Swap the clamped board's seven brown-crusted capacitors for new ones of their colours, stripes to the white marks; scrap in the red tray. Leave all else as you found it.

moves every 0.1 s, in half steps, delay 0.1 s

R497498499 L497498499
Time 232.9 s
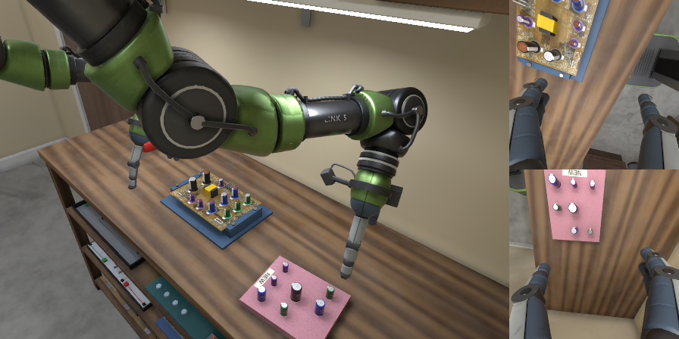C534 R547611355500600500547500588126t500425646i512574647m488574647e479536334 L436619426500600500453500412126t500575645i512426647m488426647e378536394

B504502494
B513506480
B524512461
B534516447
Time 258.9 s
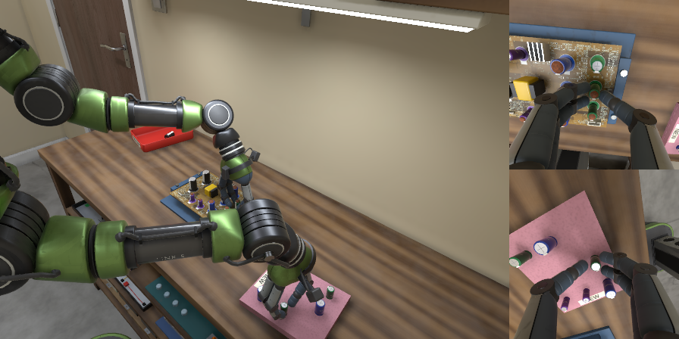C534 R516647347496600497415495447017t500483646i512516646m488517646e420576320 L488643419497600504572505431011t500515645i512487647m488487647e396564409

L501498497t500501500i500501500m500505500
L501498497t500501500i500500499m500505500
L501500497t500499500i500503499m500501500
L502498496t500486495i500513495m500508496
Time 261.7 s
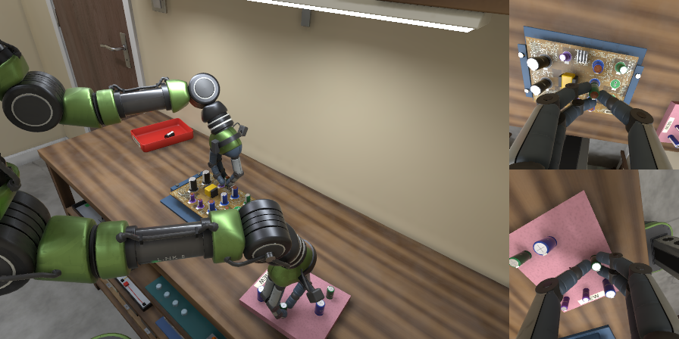C534 R516647347495600498415494447006t500489645i512512646m488511647e420576320 L480629431497600503579505439003t500512645i512488647m488497645e386569410

R497476502m500491497 L390498629500468500500t500493498i500510496m500501499
R493460511500494500500i500492497m500491496 L390500629500468500500t500492497i500511496m500502499
R488448522500488500500 L390498629501468502500t500491497i500512495m500503499
R483444541499476498500t500509496 L391500631501468502500t500490496i500513495m500503499
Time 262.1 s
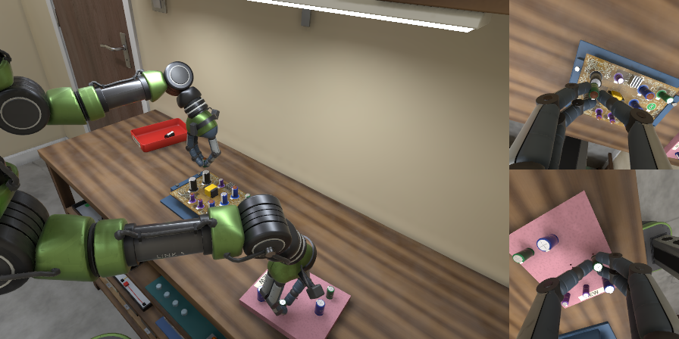C534 R515644348495600498416494447003t500491645i512511646m488511646e420576320 L462629453497600502589504454002t500512645i512488647m488497644e375572413

R476448560499464498500 L391498631501468502500i500514494
R466462585500450500500 L391498631501468502500
R458478602500440500500 L391498631501468502500
R454490614500432500500 L393500629501468502500
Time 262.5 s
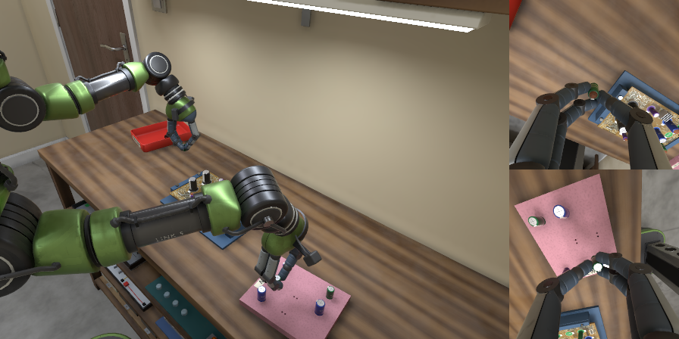C534 R512635357496600496427495432003t500491645i512511646m488510646e420576318 L444629476496600501596504472001t500511645i512487647m488499644e370573418

R451496621500428500500 L395500626501468502500
R449498625500426500500 L398498619501470502500
R448500627500426500500 L404498613501472502500
R448500627500426500500 L413498605503474501500t500493497m500499500
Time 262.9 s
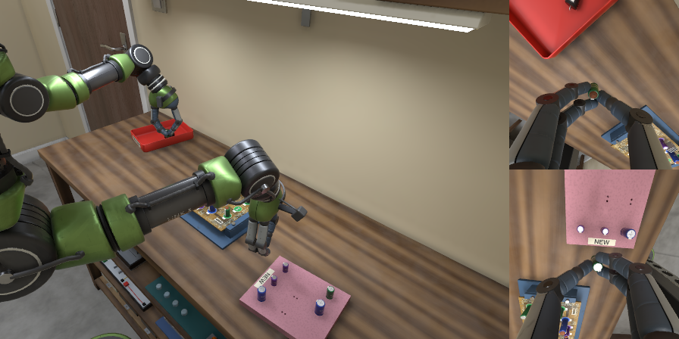C534 R505634378499600494460494408003t500491645i512511646m488510646e425577319 L426629498495600500599505490001t500511645i512487647m488500644e367571425

R450500626499426503500 L421502595502476499500t500491496m500501499
R450500624499426503500 L433508581500480500500t500495498i500512495m500498500
R451498621499428503500 L441514568500484500500t500496499i500511496m500497501
R455498609501436502500 L453522553501486502500t500498499i500509496m500496502
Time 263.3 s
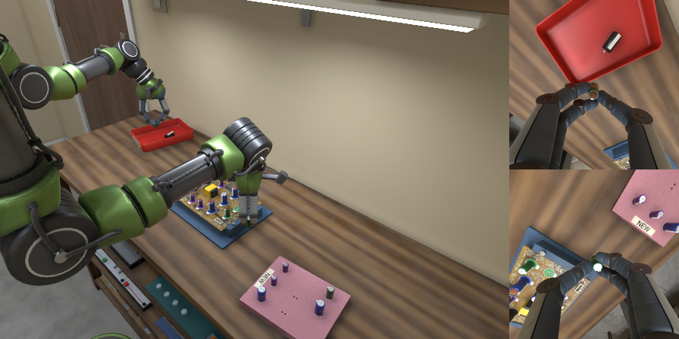C534 R497634400501600492503492400003t500491645i512510646m488510646e435577325 L413630515496600499600504505001t500511645i512487647m488499643e365568435

R463500595501444502500 L462526541501490502500
R469508571501456502500 L473528529501492502500
R478516552501468502500 L483526518i500508497
R486522530501482502500 L489522509502496499500
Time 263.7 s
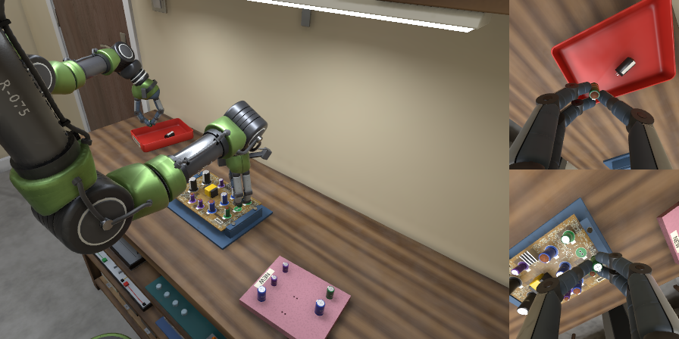C534 R490635417504600493537492407003t500491645i512510646m488510646e442575336 L406634524495600499599505512004t500513645i512488647m488496645e365565441

R494522513500490500500 L495516503
R498516504500496500500 L498508501
hold
hold
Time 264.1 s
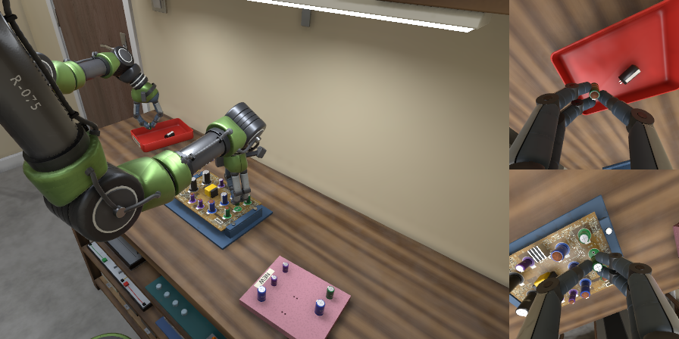C534 R489638421504600493545492411003t500491645i512510646m488510646e444574339 L404638526495600499599505514004t500513645i512488647m488496645e364564443

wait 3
R502498496 L500498496
R502500496 L501496494
hold
hold
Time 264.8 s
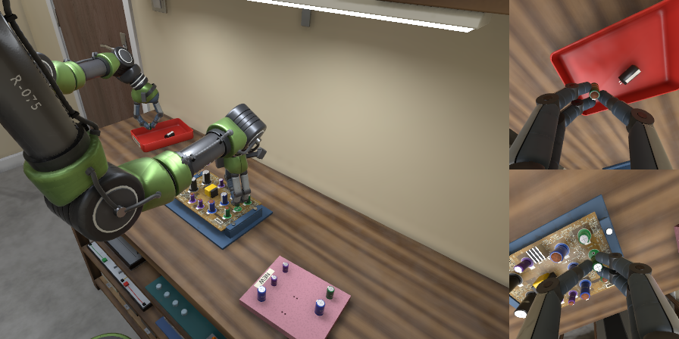C534 R489639421504600493545492411003t500491645i512510646m488510646e444574339 L405638526495600499599505514004t500513645i512488647m488496645e364564442

L501498497
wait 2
R500498500497496499500 L500502496
R500500500493492497500 L500504496
R501502502492490498500 L498512494
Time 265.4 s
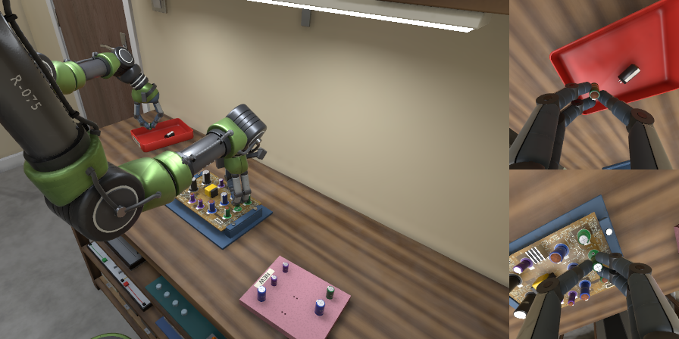C534 R489639421504600493545492411003t500491645i512510646m488510646e444574340 L405638525495600499599505514004t500513645i512488647m488496645e364564442

R500504500493492497500 L498518497
R501504502497494499500 L498528497
R499504498 L499532498
R499506498 L500534496
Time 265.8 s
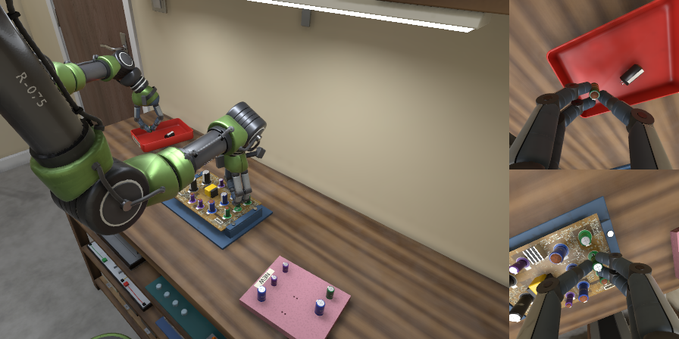C534 R489640422506599489550487414003t500491645i512510646m488510646e445574342 L405641525495600499599505513004t500513645i512488647m488496645e365564443

R499508498 L501532497
R498510497 L500526496
R500512496t500508497i500492496m500490496 L499518498
R500514496 L499508498
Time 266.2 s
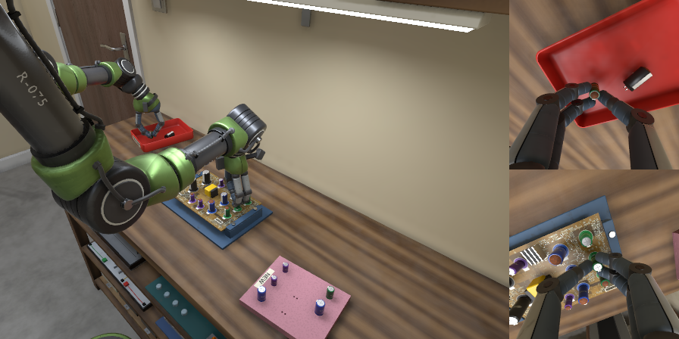C534 R489641422506599489550488415003t500491645i512510646m488510646e445574342 L405647525495600499599505514004t500513645i512488647m488496645e365563445

R500516496
hold
hold
hold
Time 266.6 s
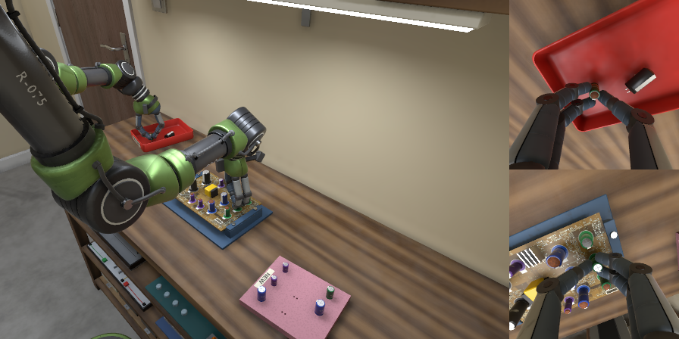C534 R489642422506599489550488414003t500491645i512510645m488510646e445574342 L404649525495600499599505514004t500513645i512488647m488496645e365562445

R500504496t500504499i500496499m500495499 Lt500497499i500504499
R500502496t500501500i500499500m500499500 L501496497t500500499i500501500
R500500496t500498500i500501500m500501500 L501494497t500502500i500499500m500498500
R500496496t500497500i500503500m500503500 L501490497t500503500i500497499m500497500
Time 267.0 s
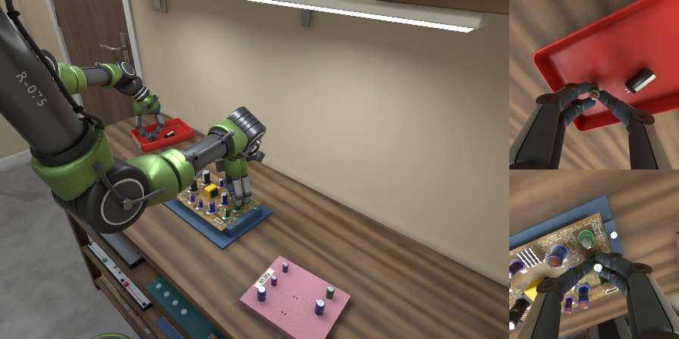C534 R489642422506599489550488414004t500490645i512511646m488511646e445574342 L405648525495600499599505514005t500513645i512487647m488496645e365562445

R500488496t500497500i500503500m500503500 L501482497t500504500i500496499m500495500
R500478496i500503500m500503500 L501470497500502500500t500507500i500493499m500489500
R500466496500502500500 L502454492500508500500t500505500i500495500m500489501
R500458496 L506440487500518500500t500503500i500497500m500491501
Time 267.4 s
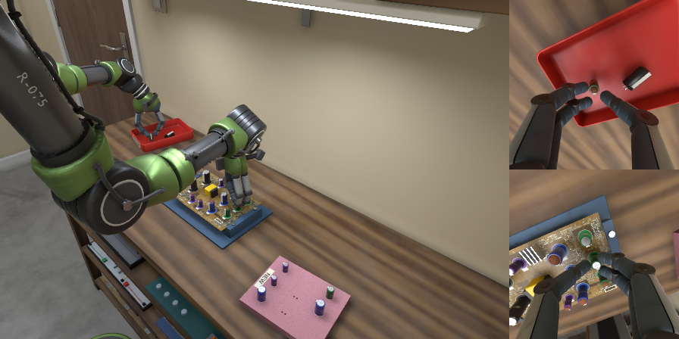C534 R489640421505599489550488415010t500487645i512514646m488514646e445574342 L405645525495600499599505513016t500519645i512482646m488489645e365563444

R504464491500504500500t500498500 L518434472501534502500m500495501
R506474487500506500500i500500501m500501500 L531434459505550504500m500497501
R512486481500510500500t500497500i500501501 L542446440507566507500
R514494477500512500500 L549458424510578508500
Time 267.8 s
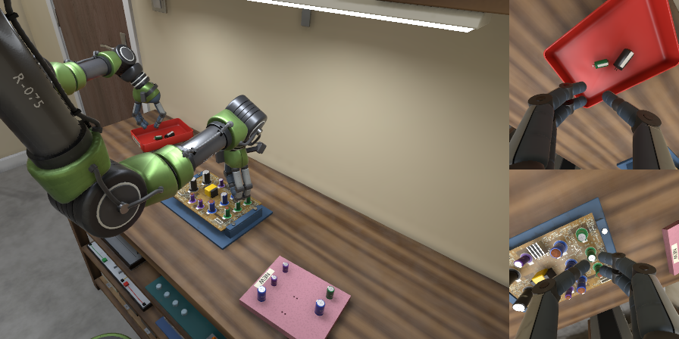C534 R489635420505599489548488413013t500485645i512514646m488515646e445574341 L408635520494600502599506492022t500520645i512481646m488482646e365565440

R517498470500516500500 L552474410514588510500
R521500466501520497500 L553488405516594511500
R524500459501524497500 L554496402521600510500
R527498457501526497500 L556498405524606511500
